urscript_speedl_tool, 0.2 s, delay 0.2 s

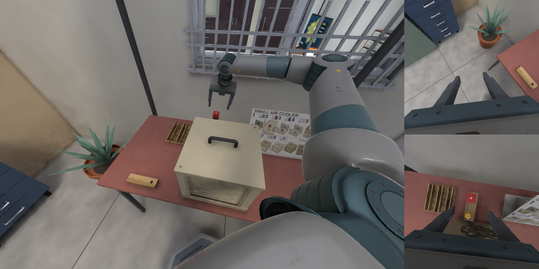R 101 459 683, -4 97 25, 98 9 -18, 100. L -619 402 52, -33 91 26, 61 0 80, 69. Base. Camera 776, 0 72 69, 100 0 0

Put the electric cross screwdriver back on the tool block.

speedl(in_tool([0.000, 0.000, 0.000, 0.00, 0.00, 0.00]), a=5) # right
rq_move(56) # right
speedl(in_tool([0.000, 0.000, 0.000, 0.00, 0.00, 0.00]), a=5) # left
rq_move(118) # left
set_base([0.000, 0.000, 0.00])
